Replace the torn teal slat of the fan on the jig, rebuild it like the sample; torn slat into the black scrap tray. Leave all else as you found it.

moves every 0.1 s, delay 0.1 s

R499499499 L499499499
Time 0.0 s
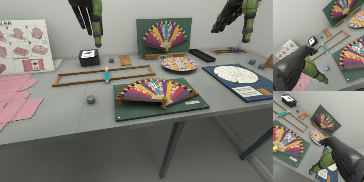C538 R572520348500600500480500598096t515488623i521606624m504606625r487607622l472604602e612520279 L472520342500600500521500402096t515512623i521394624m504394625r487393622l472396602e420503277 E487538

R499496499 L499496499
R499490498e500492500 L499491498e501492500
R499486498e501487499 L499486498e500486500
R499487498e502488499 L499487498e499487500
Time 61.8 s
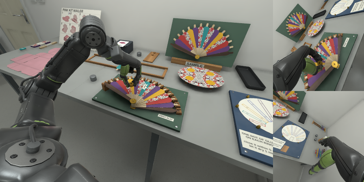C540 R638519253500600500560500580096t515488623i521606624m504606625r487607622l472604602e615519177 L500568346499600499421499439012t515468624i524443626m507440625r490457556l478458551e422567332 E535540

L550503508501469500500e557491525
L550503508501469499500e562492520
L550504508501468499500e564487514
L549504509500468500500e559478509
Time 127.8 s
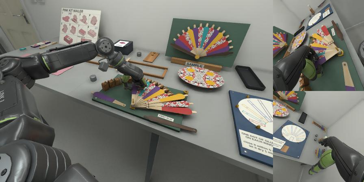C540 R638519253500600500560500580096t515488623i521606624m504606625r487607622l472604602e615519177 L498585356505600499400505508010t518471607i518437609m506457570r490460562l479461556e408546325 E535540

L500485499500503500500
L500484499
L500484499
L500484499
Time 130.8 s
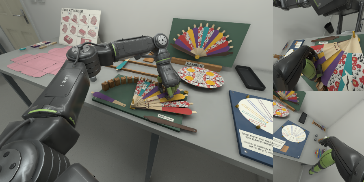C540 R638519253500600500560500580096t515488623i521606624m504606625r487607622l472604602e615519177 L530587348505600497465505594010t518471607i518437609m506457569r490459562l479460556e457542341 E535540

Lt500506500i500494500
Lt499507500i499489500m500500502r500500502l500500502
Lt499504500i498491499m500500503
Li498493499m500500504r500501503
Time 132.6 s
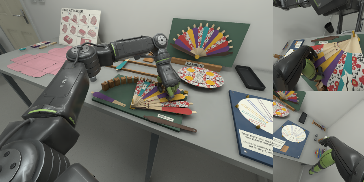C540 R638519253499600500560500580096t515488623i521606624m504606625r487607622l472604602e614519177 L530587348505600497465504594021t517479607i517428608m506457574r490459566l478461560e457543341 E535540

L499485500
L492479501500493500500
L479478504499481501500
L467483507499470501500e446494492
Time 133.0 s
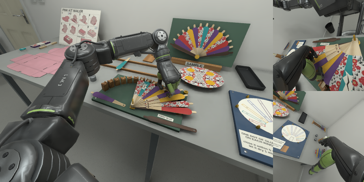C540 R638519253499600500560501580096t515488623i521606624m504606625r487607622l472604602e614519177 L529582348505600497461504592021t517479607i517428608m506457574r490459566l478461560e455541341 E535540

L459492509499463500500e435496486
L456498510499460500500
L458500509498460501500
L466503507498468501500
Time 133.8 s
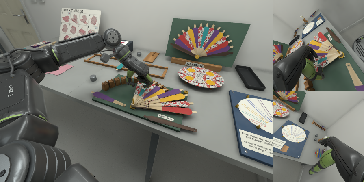C540 R638519253500600500560500580096t515488623i521606624m504606625r487607622l472604602e615519178 L503581355505600499404505528021t517479607i517428608m506457574r490459566l478461560e414543329 E535540

hold
hold
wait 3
L501499499
hold
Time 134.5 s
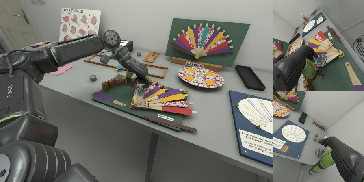C540 R638519253500600500560500580096t515488623i521606624m504606625r487607622l472604602e615519177 L502581355504600499404505526021t517479607i517428608m506457574r490459566l478461560e414543329 E535540

hold
hold
L499505500
L499511500
L499511499
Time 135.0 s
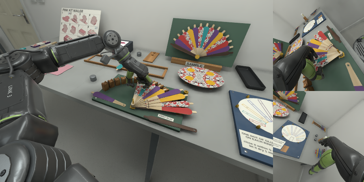C540 R638519253500600500560500580096t515488623i521606624m504606625r487607622l472604602e615519177 L502583355504600499404504526021t517479607i517428608m506457574r490459566l478461560e414544329 E535540

L500507499
L500504499
hold
hold
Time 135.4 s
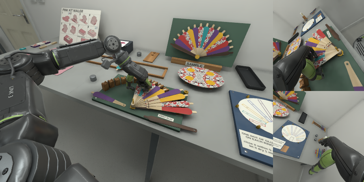C540 R638519253500600500560500580096t515488623i521606624m504606625r487607622l472604602e615519177 L502586355504600499404505526021t517479607i517428608m506457574r490459566l478461560e413545329 E535540

Lt500495499i500505500
hold
Lt500495500
Li500505500
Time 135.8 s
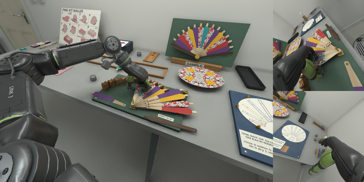C540 R638519253500600500560500580096t515488623i521606624m504606625r487607622l472604602e615519177 L502586355504600499404505526015t517474606i517433608m506457574r490459566l478461560e413545329 E535540

Li500505500
Lt500498500
Lt501497500i501505500
Lt501496500i501505500
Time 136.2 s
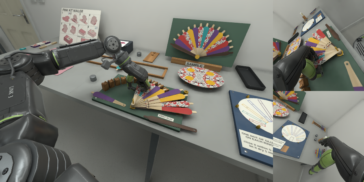C540 R638519253500600500560500580096t515488623i521606624m504606625r487607622l472604602e615519177 L502586355504600499404505526011t517472607i518437608m506457574r490459566l478461560e413545329 E535540

Lt500500499i500501499
Lt500499498i500502498m500500498r500500499l501500498
Lm500500497r500500497
Lt500498499i500503499l501500497
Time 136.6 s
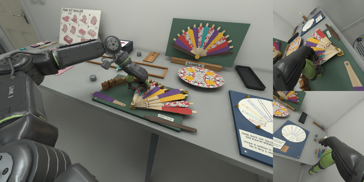C540 R638519253500600500560500580096t515488623i521606624m504606625r487607622l472604602e615519177 L502586355504600499404504526010t517472606i518437608m506457573r490459565l479461559e413544329 E535540

Lm500500497l500499498
hold
hold
L500497500
L500494500500501499500
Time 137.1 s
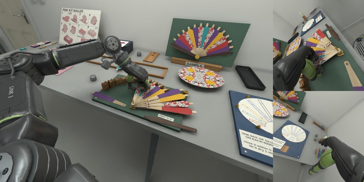C540 R638519253500600500560500580096t515488623i521606624m504606625r487607622l472604602e615519177 L502586355504600499404505526010t517472607i518437608m506457570r490459563l479460556e413545329 E535540

L500489499500503499500r499500499
L499485498500503500500
L500483499
L500483499
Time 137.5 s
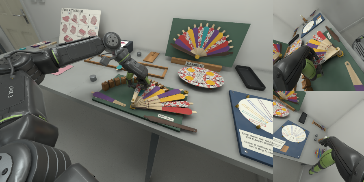C540 R638519253500600500560500580096t515488623i521606624m504606625r487607622l472604602e615519177 L502581355505600498405505529010t518472606i518437608m506457570r490459562l479460556e414543329 E535540

L500483499e502491500
L499484500e502491500
L499490500e502497501
hold
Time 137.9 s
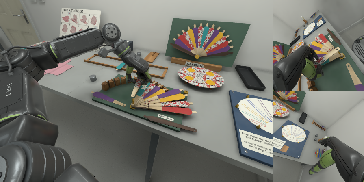C540 R638519253500600500560500580096t515488623i521606624m504606625r487607622l472604602e615519177 L502575355505600498405505529010t518472606i518437608m506457570r490459562l479460556e415541329 E535540

hold
hold
L510500499501509500500
L522500499501518499500
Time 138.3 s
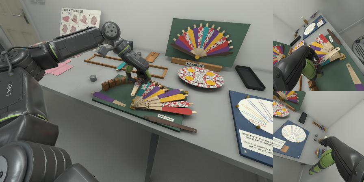C540 R638519253500600500560500580096t515488623i521606624m504606625r487607622l472604602e615520177 L503575355505600498405505531010t518472606i518437608m506457570r490459562l479460556e417541330 E535540

L535501499501528499500
L543503499502534499500
L545507498502536498500e566496520
L540512498502533498500e562499513
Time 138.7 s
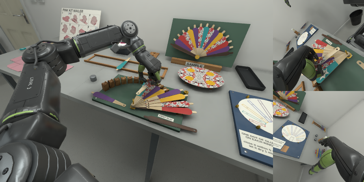C540 R638519253500600500560500580096t515488623i521606624m504606625r487607622l472604602e615519177 L516576354505600498423505564010t518472606i518437608m506457570r490459562l479460556e434539338 E535540

L524517499502520499500
L508520499501508499500
L499518500
L497513500t499499500
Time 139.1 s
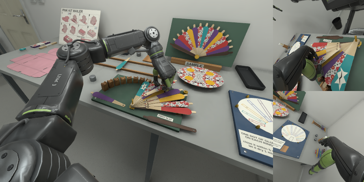C540 R638519253499600500560500580096t515488623i521606624m504606625r487607622l472604602e614519177 L527584354506600498448505585010t518472606i518437608m506457570r490459562l479460556e451542341 E535540

L498506500t500499500i500501500
Lt500501500i500499500
Lt500504500i500496500
Lt499506500i499494500
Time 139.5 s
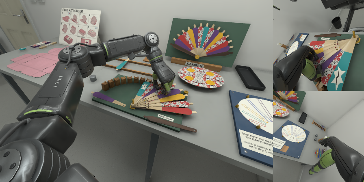C540 R638519253499600500560500580096t515488623i521606624m504606625r487607622l472604602e614519177 L527587354507600498448505585010t518472607i518436608m506457570r490459562l479460556e451543341 E535540

Lt499506500i499492499m500500502r500500502l500500501
Lm500500503l500500502
Lm500500504l500501503
Lr500500502
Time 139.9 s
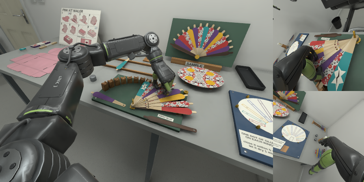C540 R638519253499600500560500580096t515488623i521606624m504606625r487607622l472604602e615519177 L527587354507600498448505585021t517478607i517428607m506457572r490459564l478460557e451543341 E535540

hold
Lr500500502l501500501
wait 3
L499489499
L496480499500498500500
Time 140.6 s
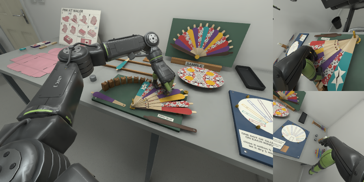C540 R638519253499600500560500580096t515488623i521606624m504606625r487607622l472604602e614519177 L527586354507600498448505585021t517479607i517428607m506457574r490460566l479461560e451542341 E535540

L483478499499488501500
L468482499498477502500e453491490
L458490498498469501500
L457498498498468501500
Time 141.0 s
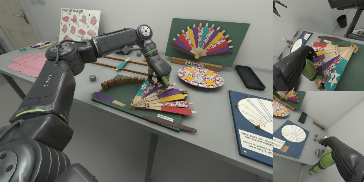C540 R638519253499600500560501580096t515488623i521606624m504606625r487607622l472604602e614519177 L518578354505600498429505570021t517479607i517428607m506457574r490460566l479461560e433539337 E535540

L468506498498476501500
L482510499499486501500
L492508500499494501500
L497503500500498501500
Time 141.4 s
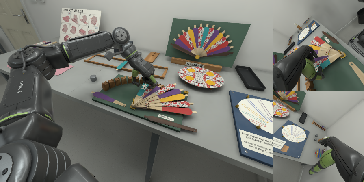C540 R638519253500600500560500580096t515488623i521606624m504606625r487607622l472604602e615519177 L507581353505600498411505544021t517479607i517428607m506457574r490460566l479461560e420542332 E535540

L499501499500499500500
hold
hold
hold
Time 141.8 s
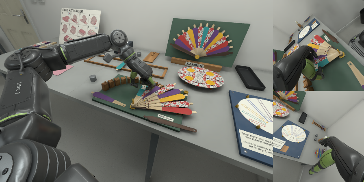C540 R638519253500600500560500580096t515488623i521606624m504606625r487607622l472604602e615519177 L506582353505600498410505543021t517479607i517428607m506457574r490460566l479461560e419542332 E535540

hold
L499505500
L499511500
L499512499
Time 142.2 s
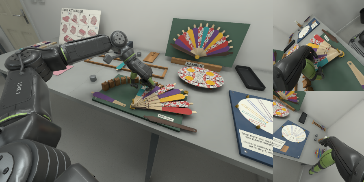C540 R638519253500600500560500580096t515488623i521606624m504606625r487607622l472604602e615519177 L506584354505600498410505543021t517479607i517428607m506457574r490460566l479461560e419543332 E535540

L499508499
L499504500
hold
hold
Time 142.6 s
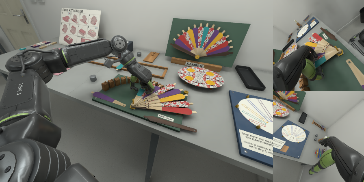C540 R638519253500600500560500580096t515488623i521606624m504606625r487607622l472604602e615519177 L506587354505600498410505543021t517479607i517428607m506457574r490460566l479461560e419544332 E535540

Lt501495500i501505501
hold
hold
Li500505500
Lt500499500i500505500
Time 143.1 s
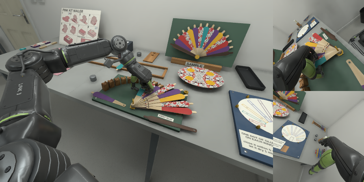C540 R638519253499600500560500580096t515488623i521606624m504606625r487607622l472604602e615519177 L506587354505600498410505543014t518474607i518433608m506457574r490460566l479461560e419544332 E535540

Lt500498500i500505500
Lt500497500i501505500
Lt500496500i501505500
Lt500500499i500501499
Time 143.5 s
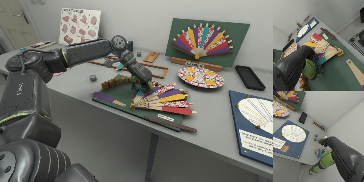C540 R638519253499600500560500580096t515488623i521606624m504606625r487607622l472604602e615519177 L506587354505600498410505543010t518472607i518437609m506457574r490460566l479461560e419544332 E535540

Lt500499499i500502499m500500498r500500498l500500498
Lm500500497r500500497
Lt500498499i500503499l500500497
Lm500500498r500500497
hold
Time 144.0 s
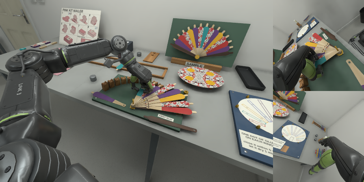C540 R638519253500600500560500580096t515488623i521606624m504606625r487607622l472604602e615519177 L506587354505600498410505543010t518472607i518437608m506457571r490460562l478461557e419544332 E535540

hold
L500497499500501500500
L500494499500502500500
L500489499500503500500
L499484499
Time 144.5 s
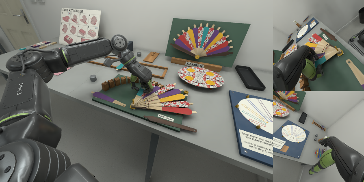C540 R638519253500600500560500580096t515488623i521606624m504606625r487607622l472604602e615519177 L506586353504600497411505545010t518472606i518437608m506457570r490460562l478461556e419544332 E535540

L499482499500501500500m500499499l500499499e502491500
L499482498
L500483499
L500484499
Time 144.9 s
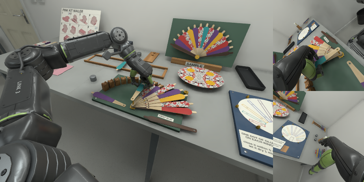C540 R638519253500600500560500580096t515488623i521606624m504606625r487607622l472604602e615520177 L506578353504600497412505547010t518472606i518437608m506456569r490460562l478460556e420541332 E535540

L499490499
hold
hold
L500499500 B500500499
B504500493
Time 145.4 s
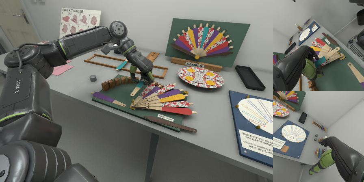C540 R638519253499600500560500580096t515488623i521606624m504606625r487607622l472604602e615520177 L506575353504600497412505547010t518472606i518437608m506456569r490460561l478460556e421540332 E535540

B510499481
B516497467
B522496454
B528495444
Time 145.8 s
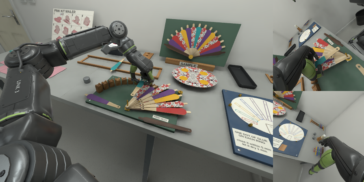C540 R638519253500600500560500580096t515488623i521606624m504606625r487607622l472604602e616520176 L506575353505600497412505547010t518472606i518437608m506456569r490460561l478460556e425540335 E535540

B532495436
B535494430
B536493427
B536493427
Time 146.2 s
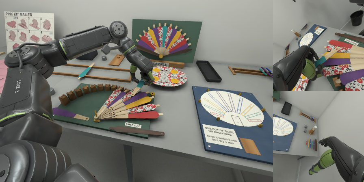C540 R638519253500600500560500580096t515488623i521606624m504606625r487607622l472604602e615520175 L506575353504600497412505547010t518472606i518437608m506456569r490460561l478460556e426540336 E535540

B534494429
B531494434
L498498498501500500500 B528495443
B523496453
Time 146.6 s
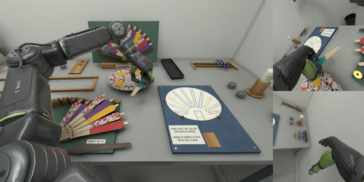C540 R638519253499600500560501580096t515488623i521606624m504606625r487607622l472604602e614520177 L506575353504600497412505547010t518472606i518437608m506456569r490460561l478460556e421540332 E535540

B517497464
B511498477
hold
hold
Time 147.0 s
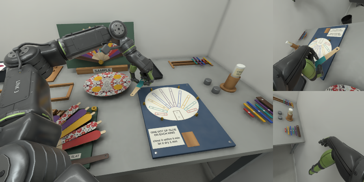C540 R638519253499600500560501580096t515488623i521606624m504606625r487607622l472604602e614520177 L505575353504600498412504547010t518472606i518437608m506456569r490460561l478460556e420540332 E535540

hold
hold
hold
hold
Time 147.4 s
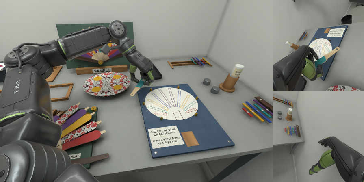C540 R638519253500600500560500580096t515488623i521606624m504606625r487607622l472604602e615520177 L506575353504600498412505547010t518472606i518437608m506456569r490460561l478460556e421540333 E535540

hold
hold
hold
L502498510501497500500
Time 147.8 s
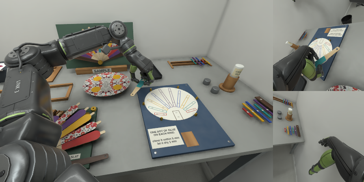C540 R638519253499600500560500580096t515488623i521606624m504606625r487607622l472604602e615520177 L506575353504600498412505547010t518472606i518437608m506456569r490460561l478460556e421540332 E535540

L506498523503493501500
L510497535505489501500
L513496543506486501500
L514496548506484500500e522493508
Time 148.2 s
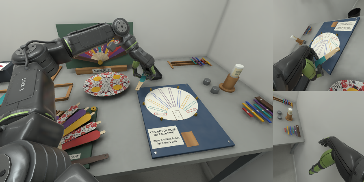C540 R638519253500600500560500580096t515488623i521606624m504606625r487607622l472604602e615520177 L510574368503600504405501533010t518472606i518437608m506456569r490460561l478460556e427539335 E535540

L514496550506484500500e526490508
L514496550507484500500
L514496550508484499500
L514496551508483499500
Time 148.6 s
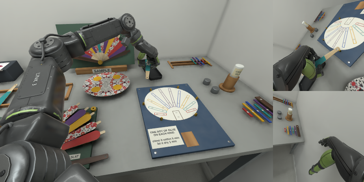C540 R638519253500600500560500580096t515488623i521606624m504606625r487607622l472604602e615520177 L516573390501599514400500509010t518472606i518437608m506456569r490460561l478460556e439536338 E535540

L514496551508483499500
L514497550508484498500
L513500546507486498500e541501502
L509508532505490498500e530503501
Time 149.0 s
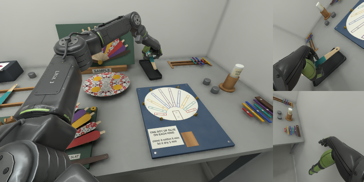C540 R638519253500600500560500580096t515488623i521606624m504606625r487607622l472604602e615520177 L523572412499597523401502485010t518472606i518437608m506456569r490460561l478460556e456536340 E535540

L504513516504495499500
L500511507
L499504503501499499500
L500501500
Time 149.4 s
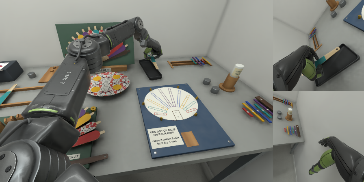C540 R638519253500600500560500580096t515488623i521606624m504606625r487607622l472604602e614519177 L524577417499597526402504481010t518472606i518437608m506456569r490460561l478460556e460538340 E535540

L500500499501499500500
hold
L499499500500500500500
hold
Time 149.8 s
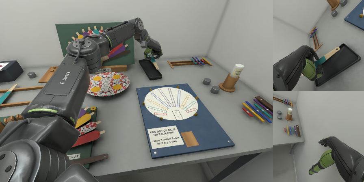C540 R638519253499600500560500580096t515488623i521606624m504606625r487607622l472604602e614519177 L524577417498596527402504480010t518472606i518437608m506456569r490460561l478460556e460538341 E535540

hold
L498504498
L496509497500501500500
L495513498
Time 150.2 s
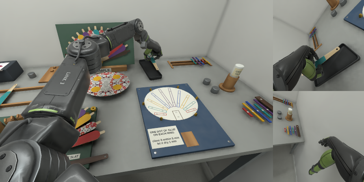C540 R638519253499600500560500580096t515488623i521606624m504606625r487607622l472604602e614519177 L523579417498596526402504481010t518472606i518437608m506456569r490460561l478460556e458539341 E535540

L496515498
L496515497
L496513497500501500500
L497509498
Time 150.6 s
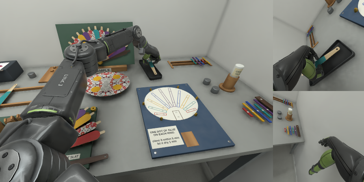C540 R638519253499600500560500580096t515488623i521606624m504606625r487607622l472604602e615519177 L522586416499596526402504482010t518472606i518437608m506456569r490460561l478460556e455542341 E535540

L498505499t499499500
L499502499t499500500i500501500
Lt500501500i500499500
Lt500504500i500497500
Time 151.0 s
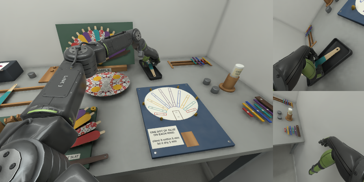C540 R638519253499600500560500580096t515488623i521606624m504606625r487607622l472604602e614519177 L522588416499596526402504482011t517472607i518437608m506456569r490460561l478460556e454543341 E535540

Lt500506500i499494500
Lt499506500i499491500m500500502r500500502l500500502
Lm500500503l501501503
Lm500500504r500500502
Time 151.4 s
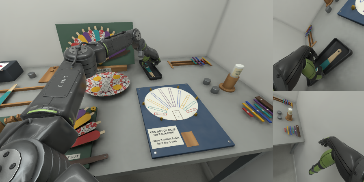C540 R638519253499600500560500580096t515488623i521606624m504606625r487607622l472604602e614519177 L522588416499596526402504482020t517478607i517430608m506456570r490460562l478460557e454543341 E535540

Li500499499r500500502l501501502
Lr500500502
Lr500500502l500500501
hold
Lm500500501
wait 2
L500489499
